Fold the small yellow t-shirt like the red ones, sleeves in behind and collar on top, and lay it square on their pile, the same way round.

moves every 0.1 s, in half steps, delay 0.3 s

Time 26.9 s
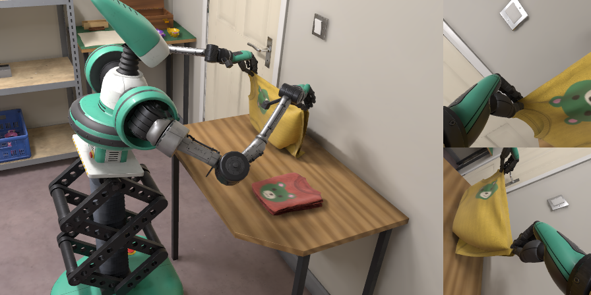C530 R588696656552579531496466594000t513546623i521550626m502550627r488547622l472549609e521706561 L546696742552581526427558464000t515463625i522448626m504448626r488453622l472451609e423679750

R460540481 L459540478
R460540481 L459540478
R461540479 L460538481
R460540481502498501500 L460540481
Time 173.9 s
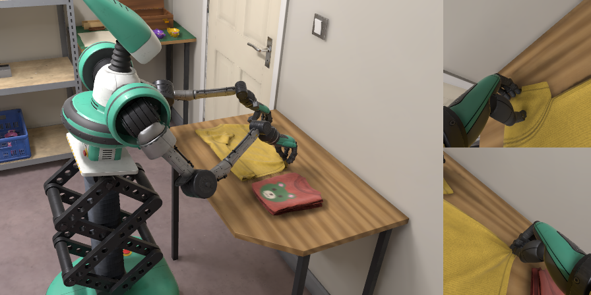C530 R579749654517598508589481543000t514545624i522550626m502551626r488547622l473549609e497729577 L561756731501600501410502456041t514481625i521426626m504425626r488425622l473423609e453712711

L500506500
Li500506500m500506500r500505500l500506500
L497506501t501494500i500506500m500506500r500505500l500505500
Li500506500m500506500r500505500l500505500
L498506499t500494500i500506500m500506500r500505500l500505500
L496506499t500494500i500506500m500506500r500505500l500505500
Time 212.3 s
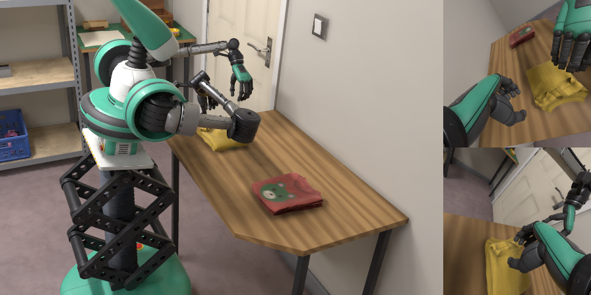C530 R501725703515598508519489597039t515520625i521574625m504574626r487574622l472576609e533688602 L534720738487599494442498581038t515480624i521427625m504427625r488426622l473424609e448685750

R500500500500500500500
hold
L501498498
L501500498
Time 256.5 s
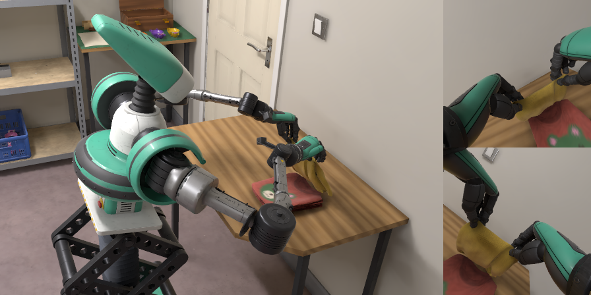C530 R590708595543578546560438550000t518538625i521553627m505550627r487547621l472549610e543688476 L577708621539592496414535462002t510464624i522449626m502446629r487451623l472451610e470689666

R468520484502500496500e489506480 L468520484502500496500
R466524483502500494500 L464524483502500494500
R462528482502500494500 L462526482502500494500
R458532480505500493500 L459532479504500495500
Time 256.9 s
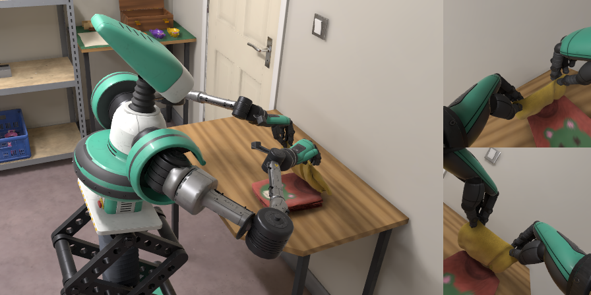C530 R584712592545576546559436549000t518538625i521553627m505550627r487547621l472549610e541690472 L572712619541591496415537463002t511464624i522449626m502446629r487451623l472451610e467690668

R459536479505500493500 L458536480505500493500
R459540479503500493500 L458538480504500491500e476520505
R460542481503500493500 L458540480503500493500e477518503
R462544482503500493500 L460542481503500493500e477522499
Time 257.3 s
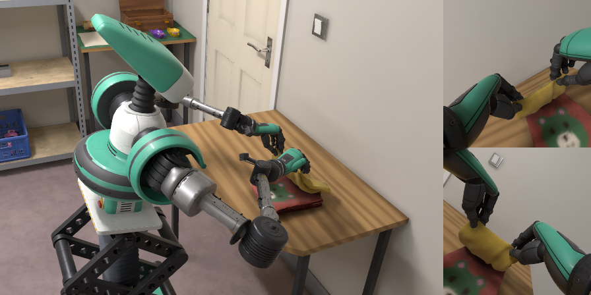C530 R576719588549573549556431547000t518538625i521553627m505550627r487547621l472549610e537694468 L563718615546589499417542464002t511464624i522448626m502446629r487451623l472451610e462695669

R464544483504500491500 L465542481503500493500e477526497
R468544484503500493500 L468542484503500493500e480526496
R473542487503500493500 L469542485503500493500e482524497
R477540488503498493500 L475540487503500493500
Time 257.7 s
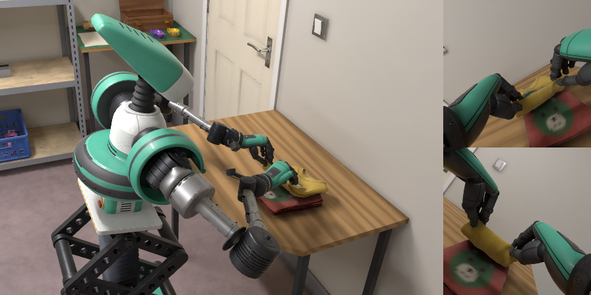C530 R568728584553568550551427545000t518538625i521554627m505550627r487547621l472549610e532699464 L555727611551586502420548465002t511464624i522448626m502445629r487451623l472451610e457700669

R478538491504498495500 L478536491502500494500
R482532492503500497500 L483532493502500496500
R488526493502500496500 L488526493502500496500
R495516496 L493514495
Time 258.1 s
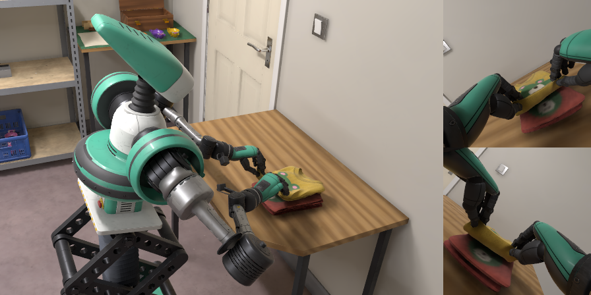C530 R563737582556564552547423544000t519538625i521553627m505550627r487547621l472549610e529703463 L550736608555583504423553466002t511463624i522448626m502445629r487451623l472451610e454705668

L496506498
hold
hold
hold
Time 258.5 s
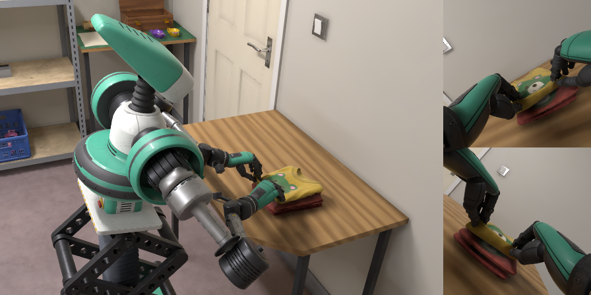C530 R561740581557563553546422543000t519538625i521553627m505550627r487547621l472549610e528704463 L548740607557582504423555466002t511463624i522448626m502445629r487451623l472451610e452707667

hold
hold
L501500503
hold
R498500499
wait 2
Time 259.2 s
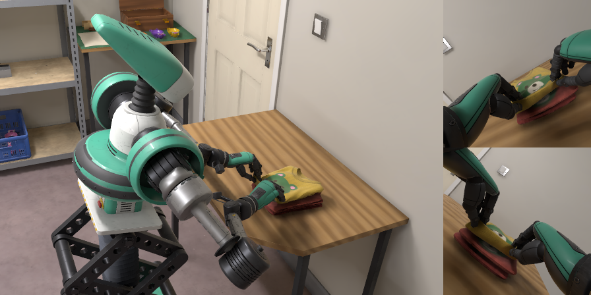C530 R561740581557563553546422543000t519538625i521553627m505550627r487547621l472549610e528704463 L548740608557582504423555466002t511463624i522448626m502445629r487451623l472451610e452707667

hold
R500498500500502500500 L500498500
R500496500500504500500 L500496500501502498500
R498492499500506500500e507498505 L502492501501506498500
R497490497501508498500 L504492502500508500500
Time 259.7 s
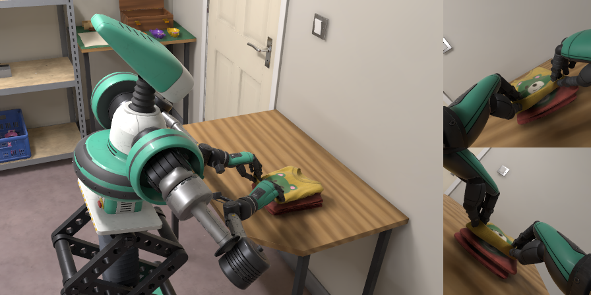C530 R561740581557563553546422543000t519538625i521553627m505550627r487547621l472549610e528705463 L548740608557582504423555466002t511463624i522448626m502445629r487451623l472451610e452707667

R497492497501508498500 L504492502500508500500
R496494498500510500500 L504494502500508500500
R494496498500512500500 L506494502500508500500
R493500497501512498500 L506498500501510498500
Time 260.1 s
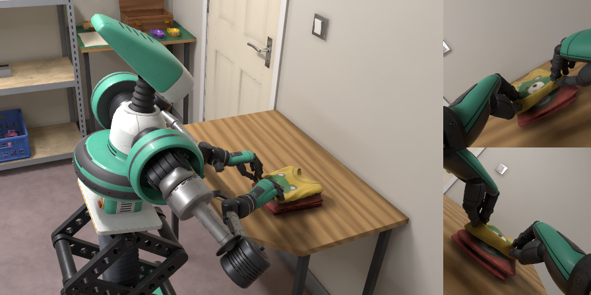C530 R561739580560562550547422541000t518538625i521553627m505550627r487547621l472549610e528705464 L549739608557582502422555470002t511463624i522448626m502445629r487451623l472451610e451705668

R493502495501512498500 L504502500501514498500
R493502497499510497500 L502506501501512498500
R494502498501508498500 L502506501501510498500
R496504498
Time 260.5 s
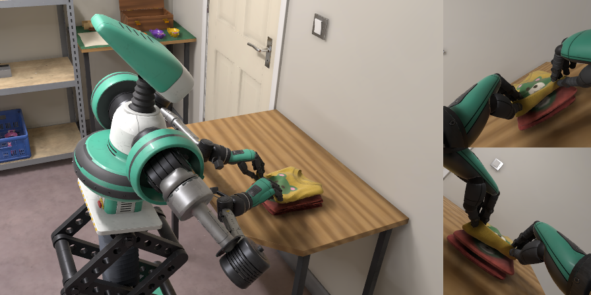C530 R560738580564562546550422537000t518538625i521553627m505550627r487547621l472549610e528707466 L550738608558582499421555475002t511463624i522448626m502445629r487451623l472451610e450704670

hold
hold
hold
hold
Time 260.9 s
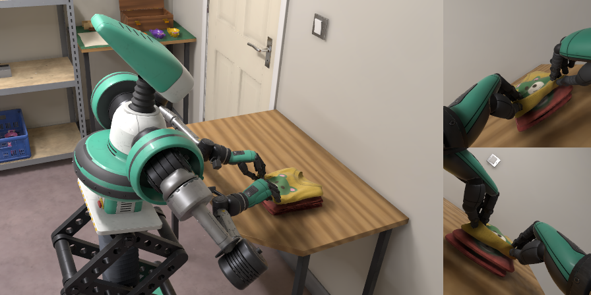C530 R559739579567561542551421534000t518538625i521553627m505550627r487547621l472549610e528710468 L551739608558581495420556481002t511463624i522448626m502445629r487451623l472451610e448703671

hold
R498502499499498497500 L496502498499500497500
R498506499500498496500 L494504498500498496500
R496510498502496494500 L492508499502496494500e501504498
R494510500502496494500 L492510499502496494500e499506497
R494512500502496494500 L492510499500496494500
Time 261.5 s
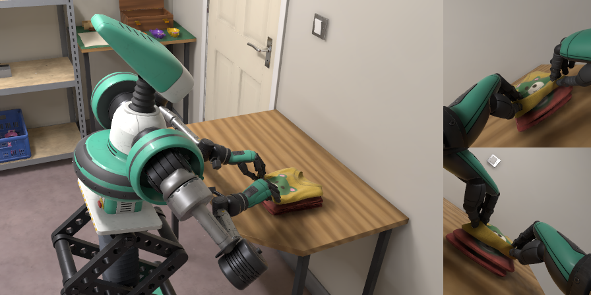C530 R559740579567561543550420534000t518538625i521553627m505550627r487547621l472549610e527710468 L550739608559581495420557480002t511463624i522448626m502445629r487451623l472451610e448703670

R495514502502496494500 L491512501502496494500
R495514502502498494500 L491514501502498494500
R496512500502498494500 L494514500502498494500
R496510500500498494500 L494514500502498494500
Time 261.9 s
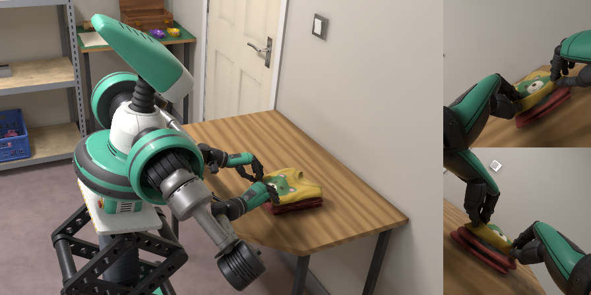C530 R558742579568557546546418534000t518538625i521553627m505550627r487547621l472549610e527711468 L549741607562578498423561479002t511463624i522448626m502445629r487451623l472451610e447705670

R497508501 L495512502t510457475
R500506500501500498500 L497510503
L499510502500500500500
hold
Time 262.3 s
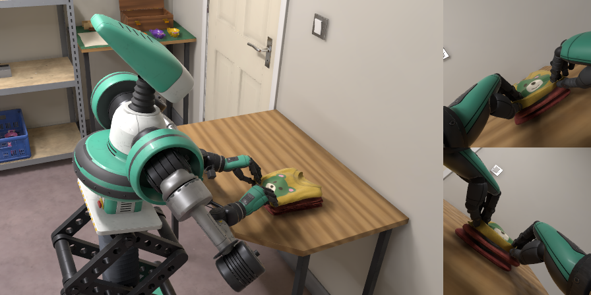C530 R557744579570553547541416534000t518538625i521553627m505551627r487547621l472549610e526712468 L548743607566575500427565479002t511463624i522448626m502444629r487451623l472451610e446707669

hold
hold
hold
R501498503t502540478i497475488m500487492r500502501l500502500 L498500504t509461479i496525488m503519489r500500499l500498500
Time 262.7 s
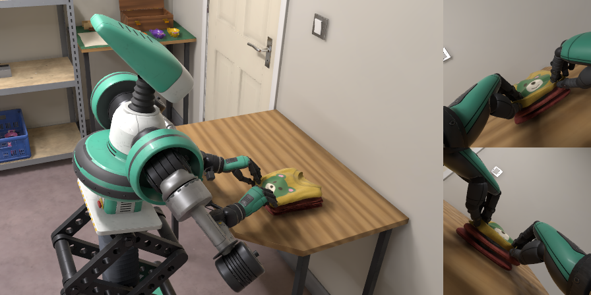C530 R557744579571553548541415534000t518538625i521553627m505551627r487547621l472549610e526713468 L548743607567574501427566479002t511463624i522448626m502444630r487451623l472451610e446707669

R502494501t499519491i499494497m499501497r500509501l499507501 L498492504t506481492i499505498m502505494r500492500l499493501
R500492500t497493499i500511499m498514499r499519501l499519501 L499490502t504506499i499488500m501490496r499482500l499481501
R498490499t496483500i499518499m497518499r500519500l500520500 L500490500t503516501i499483500m499486498r500480500l500480500
R498490499t496479500i500518498m499518498r501512499l501514499 L498490499t503519501i498480499m500486497r501486499
R498490499t498486500i500511499m500510499r501509499l501507499 L496492498i499488498m500491499r501492499l501493499
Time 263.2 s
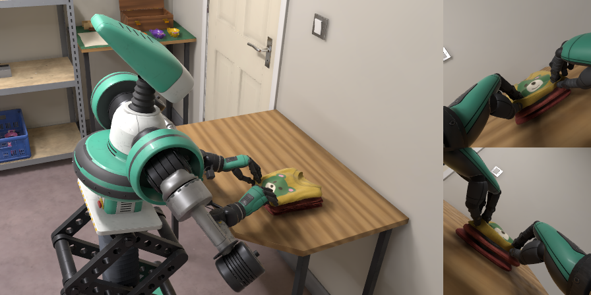C530 R557744579570553547541415534002t518540624i521556626m505556626r487556622l471557611e526712468 L547742608566575500427565479005t513462623i522443627m504440627r487443623l471442611e446707669

R496490498t500496500i500503500m500503500l501504499 L496492498t500504500i500497499m500497499l501496499
R494490498 L496490498m500501500
R493488495 L493488497m500501500
R492486494i500499500l500501500 L489486495i500501500l500499500
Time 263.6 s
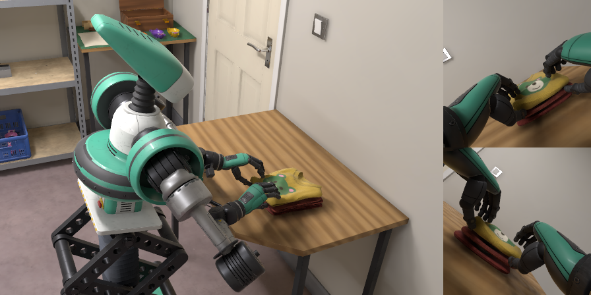C530 R556742579570553547541415534037t515520624i521573625m504573625r488571621l472572609e526712467 L547740607566575500427565479038t516480624i521426625m504427625r487428622l472427610e445706669

R490484494 L487482495
R490482494 L486482496
R492480492 L486480496e500490506
R494480493499500502500 L490480498e501488507
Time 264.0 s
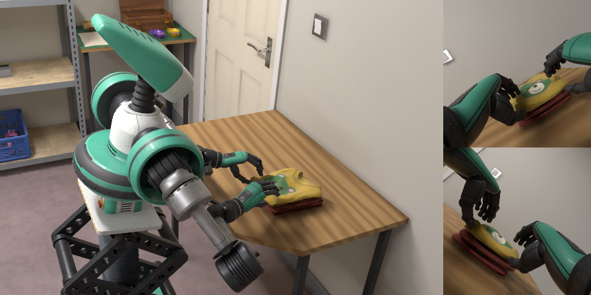C530 R554739578570553547541415534036t515521624i521572625m504572625r488572621l472574609e526711466 L545737607566575501427565479036t515479624i521428625m504428625r487428622l472426609e444706670

R502478494490496509500 L497480503503502508500
R510476496481492514500 L501480509508506516500
R518476494478490517500e515448480 L503478514509508519500
R522476494477490519500 L504478521509508519500
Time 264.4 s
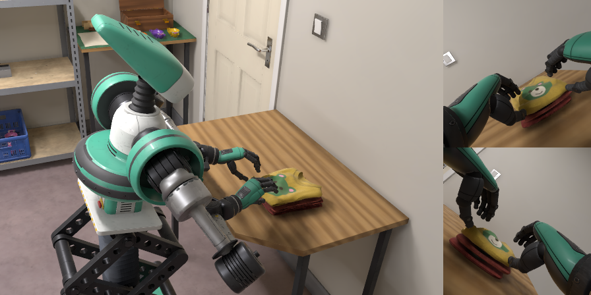C530 R554735577568557546543418537036t515521624i521572625m504572625r488572621l472574609e526708463 L543733607565576501425563480036t515479624i521428625m504428625r487428622l472426609e444703672

R527474492477492519500 L504476526509508519500
R532474490477492519500 L505478530509508519500
R539472490477490519500 L509476536507510518500
R544472488477490519500 L511476541507508518500
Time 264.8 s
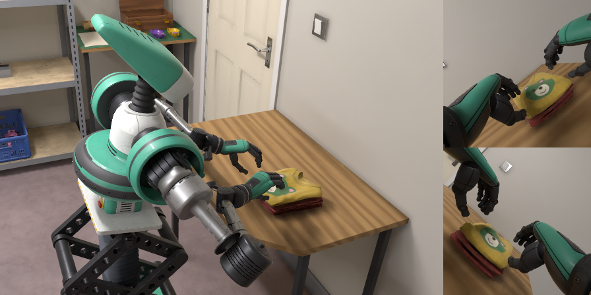C530 R558730575556572540550432553036t515521624i521572625m504572625r488573621l472574609e529697459 L543729611553585503416553489036t515479624i521428625m504428625r487428622l472426609e444695675

R550472489477490519500 L511476546509508519500
R555472488477492519500 L512476548509508519500
R562472487477492519500 L516476555507508518500
R566472487477492519500 L518476560509508519500
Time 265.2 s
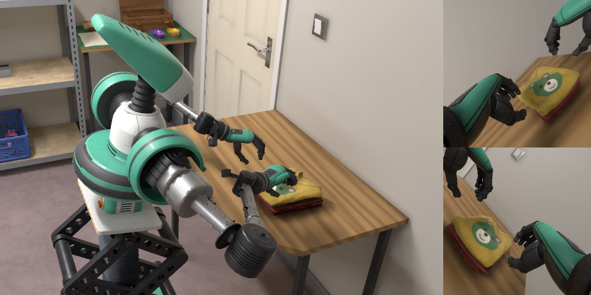C530 R567725572543585529554450568036t515521624i521572625m504572625r488573621l472574609e530686456 L545724619541591506409541498036t515479624i521428625m504428625r487428622l472426609e442686678

R570472488477490519500 L519474562509508519500
R567474489480490517500 L520474561507508518500
R540482493486494512500 L512484538
R512492498 L504494512
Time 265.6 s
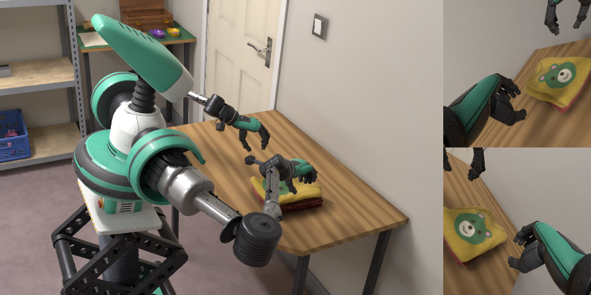C530 R580719569529594516554470579036t515521624i521572625m504572625r488573621l472574609e534680459 L548719632528596510404527506036t515479624i521428625m504428625r487428622l472426609e441679679

hold
hold
hold
hold
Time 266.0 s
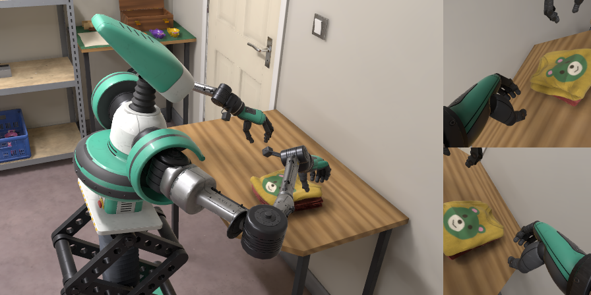C530 R585717568523597511553478582036t515521624i521572625m504572625r488573621l472574609e536679462 L549717637524597511403523509036t515479624i521428625m504428625r487428622l472426609e442677679

L500502500
hold
hold
hold
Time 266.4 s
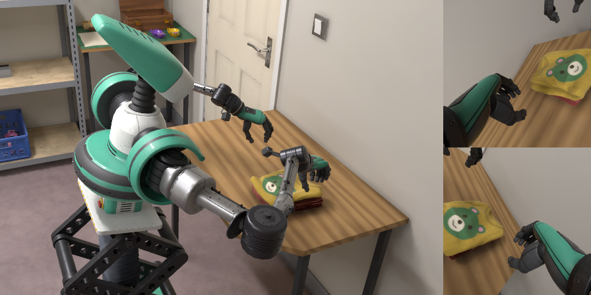C530 R585717568523597511553478582036t515521624i521572625m504572625r488573621l472574609e536679462 L549717637524597511403523508036t515479624i521428625m504428625r487428622l472426609e442677679

Lt504497500i500496500
Lt528484498i501477499m500487503r500495501l500499500
L498500499t548464485i503454491m500464503r498476502l497491499
Lt546446469i504445481m500434487r497457496l493479496
Lt520439457i504458478m500438477r496445483l490465487
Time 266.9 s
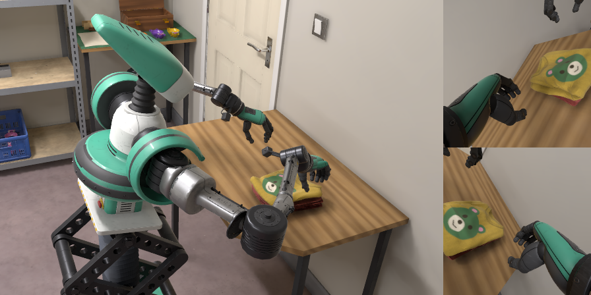C530 R585717568523597511553478582036t515521624i521572625m504572625r488573621l472574609e536679462 L549717637524597511403523508037t524475625i521421626m504425626r487426622l472425609e442677679

Lt494451462i503478484m501459476r497458480l492467482
Lt486472479i501491492l495478485
Lt491489492i501493493m500494494r499490491l498490491
Lt494496498r500492492l499493493
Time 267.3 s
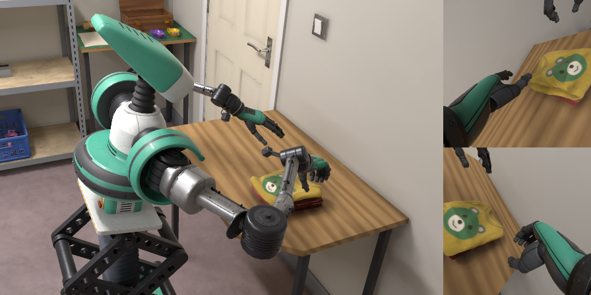C530 R585717568523597511553478582036t515521624i521572625m504572625r488573621l472574609e536679462 L549717637524597511403523508039t571416588i525366606m504357612r484374614l464396602e441677679

Rt504502500i500504501m500501500 Lt496499501r500494494l499495495
Rt529516498i501519500m500513503r500505501l500501500 Lt497499500m500499499
Rt548536485i503549490m500541501r499520502l497509499 Li500500499
Rt546554468i505558478m500558492r496551492l492527493 Ll500499499
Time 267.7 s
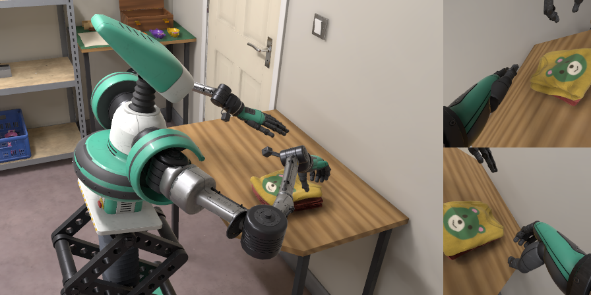C530 R585717568523597511553478582036t516522624i521573626m504572625r488573621l472574609e536679462 L549717637524597511403523508029t556396574i527357598m504347603r483356598l460378586e441677679

Rt519561457i504544476m500559478r495562478l490536486 Ll500499498
Rt494549462i502522483m500536481r496547475l492533482
Rt488528478i501509492
Rt494510492i501506494m501508492r500507493 Ll500499499
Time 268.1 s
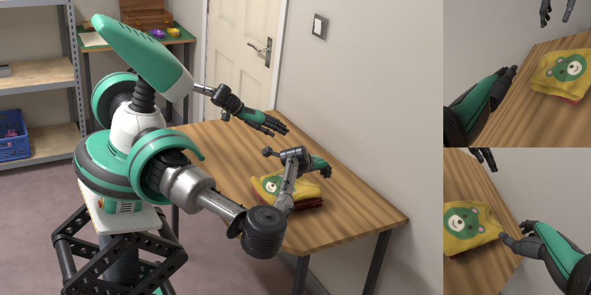C530 R585717568523597511553478582045t569564604i525627612m504622624r485610620l467593606e536679462 L549717637524597511403523508029t555396574i527357597m504346602r483355597l460376585e441677679

Rt495504498m501506493l499506494
R500500500503502499500t495502501 L504502495492498499500
R499502502t495502500l499503496 L512508488479492493500l499499498e500504500
R500504504503504499500 L518512484470488489500
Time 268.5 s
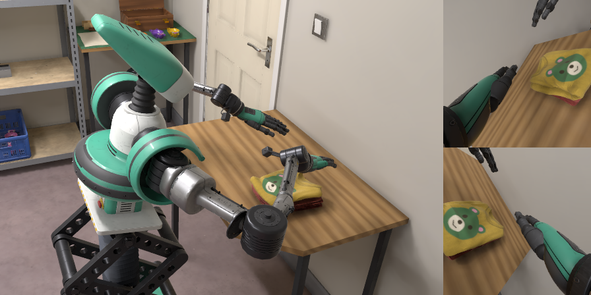C530 R585717568523597511553478582030t560602574i527643598m505651604r482645598l461620589e536679462 L549717637524597511403523508029t555396574i527357597m504346602r483355597l460377585e441677679

R499506508504506500500 L518512484466488488500
R499506508505506498500 L518514484464488487500l500499499
R499506508505506498500 L517514485466488488500
R499506508505506498500 L515514485466488488500l500498498
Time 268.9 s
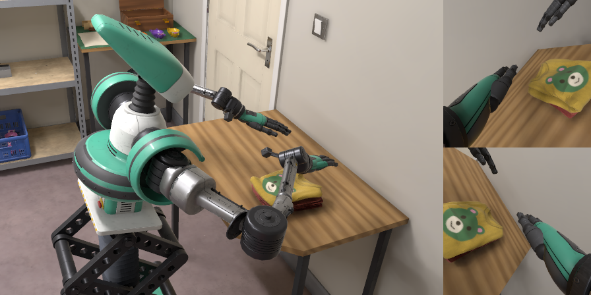C530 R586718569524596512555476580029t555604574i527643597m505653602r483645598l460622585e536679462 L552719634528596496404528498029t555396574i527357597m504346602r483355597l460378586e441678679

R501508509507506499500 L515512485466488488500l500499498
R501508509507508499500 L512514486466488488500
R500508511506508496500 L514514486466488488500
R497510512506508496500e504504506 L514514488464488487500l500499499
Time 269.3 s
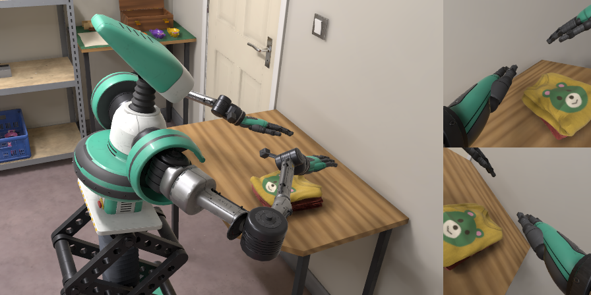C530 R586719571526595515559471576029t555604574i527643597m505653602r483645598l460623585e537681462 L556722630538589475408534481029t555396574i527357597m504346602r483355597l460377585e440684678

R497512512507508499500 L512514488464488487500
R499510513508508497500 L512514488466488488500l500498498
R497512512508510497500 L511514489466488488500l500498498
R496512514510510498500 L511514489466488488500e491552479
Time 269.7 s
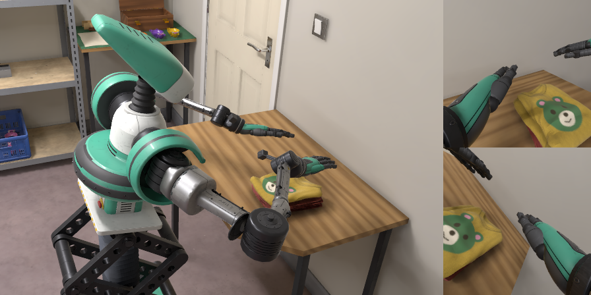C530 R586721574529594519563466570029t555604574i527643597m505653602r483645598l460623585e538683464 L560725626550574455414535462029t555396574i527357597m504346602r483355597l460377586e439694676

R496514516510508498500 L510514491466486488500
R496514514508508497500 L510514491464488487500
R495514513508510497500 L509514493464488487500l500501500
R492514514508510497500 L509514493466488488500
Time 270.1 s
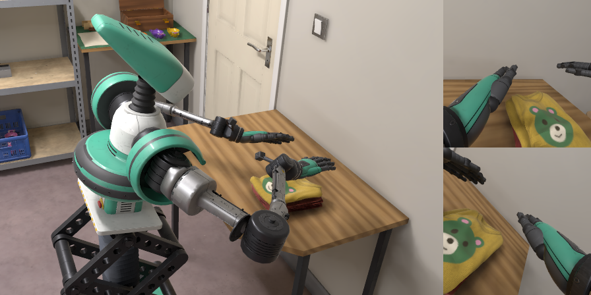C530 R585724577533592523567460563029t555604574i527643597m505653602r483645598l460623585e538687466 L563727624561556443422530446029t555396574i527357597m504346602r483355597l460376584e437705671

R492514514508510497500 L509514495466488488500l500501501
R492514514508508497500 L508514497468488489500
R492514514505506498500 L508512497473490491500
R492514514 L508512497477490493500
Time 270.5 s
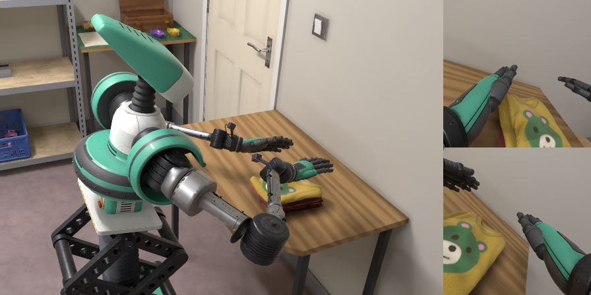C530 R584727580537589526571455555029t555604574i527643597m505653602r483645598l460623585e539691469 L565730622570534437429521433029t555396574i527357597m504346602r483355597l460377584e434721661

R492514514 L507512499477492493500
R493514517 L507512499479492493500
R491514516 L507512499479492493500
R492516514 L505510498478492491500
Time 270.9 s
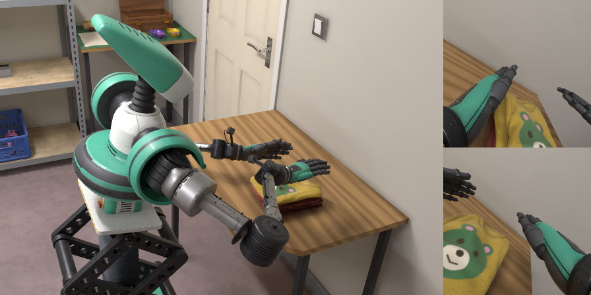C530 R583730583538588527572453552029t555604574i527643597m505653602r483645598l460623585e539695472 L567733622576517437435511425029t555396574i527357597m504346602r483355597l460377585e432732648

R492516514 L503508497478492491500
R492514514 L505504493483494495500
R492512514 L505502493
R495512513 L504500491
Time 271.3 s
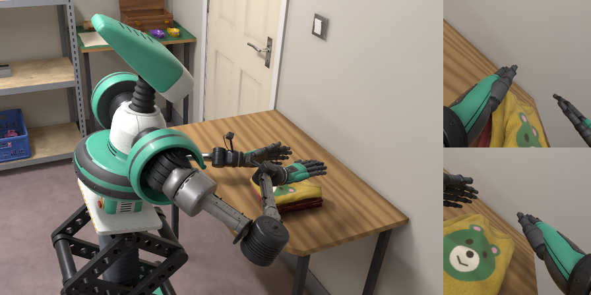C530 R581734587538588527572453552029t555604574i527643597m505653602r483645598l460623585e540697475 L568735622580503440440502420029t555396574i527357597m504346602r483355597l460377585e431739635

R494512515e504504512 L505500489
R493512512e504504512 L506500485
R493512512e502506512 L509500484
R494512510 L510500482
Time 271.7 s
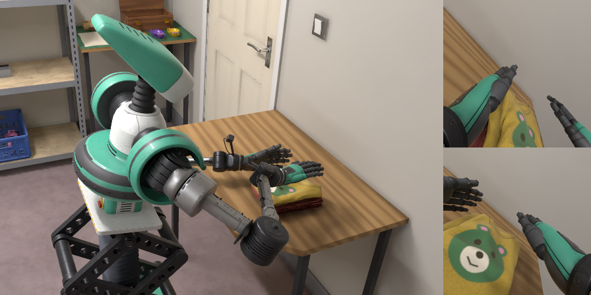C530 R580737590538588527572453552029t555604574i527643597m505653602r483645598l460623585e540699478 L569735620580500441441500420029t555396574i527357597m504346602r483355597l460377585e432740631

R496508509 L509498480
R494510508 L509500478
R494508510 L509500478
R497506507 L507498483
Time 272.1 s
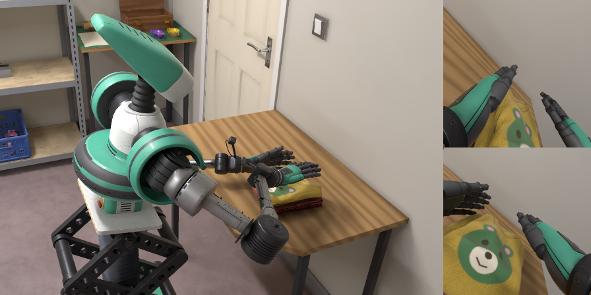C530 R579739592538588527572453552029t555604574i527643597m505653602r483645598l460623585e541701481 L571735616580500441441500420029t555396574i527357597m504346602r483355597l460377585e434741628

L503500493
hold
L501498498
hold
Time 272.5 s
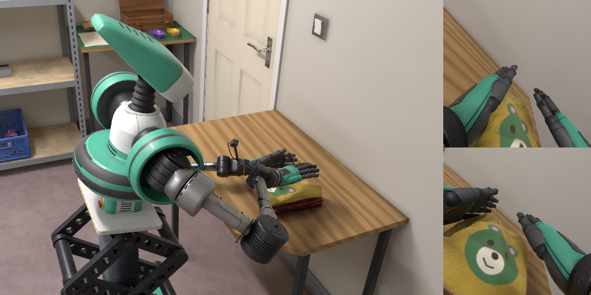C530 R578741593538588527572453552029t555604574i527643597m505653602r483645598l460623585e541702482 L573735613581500441441500419029t555396574i527357597m504346602r483355597l460377585e436742625

R496504505 L501498498500498500500e503502499
R490514518 L504498495
R487522525 L507498494500496500500l499501501
R487524525 L509498495
R488524519 L507500494500496500500
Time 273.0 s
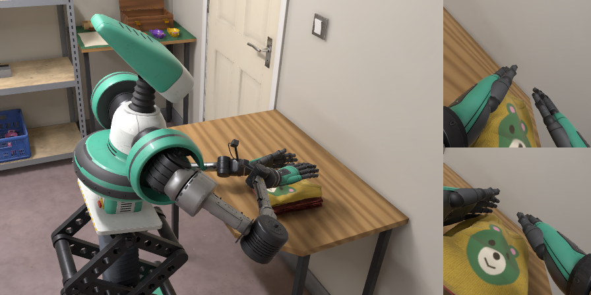C530 R577742595538588527572453552029t555604574i527643597m505653602r483645598l460623585e541704484 L573735612581501441441500419029t555396574i527357597m504346602r483355597l460377585e436742625

R491520516 L505498493
R496518509 L504498495500496500500
R496518505 L503498497
R497518501 L502500496498498499500
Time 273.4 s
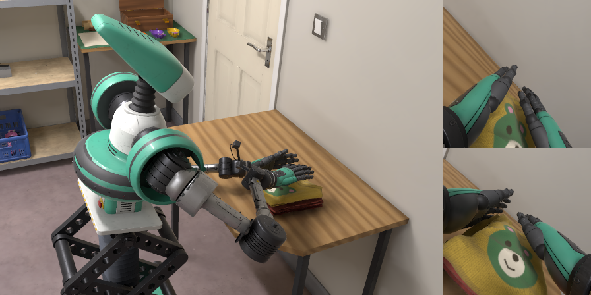C530 R575747600538588527572453552029t555604574i527643597m505653602r483645598l460623585e540707488 L575735611583501444444500417029t555396574i527357597m504346602r483355597l460377585e438743621

R499516502e499502502 L501498498l500501501
R499516502e501500503
R499514502
R499516502
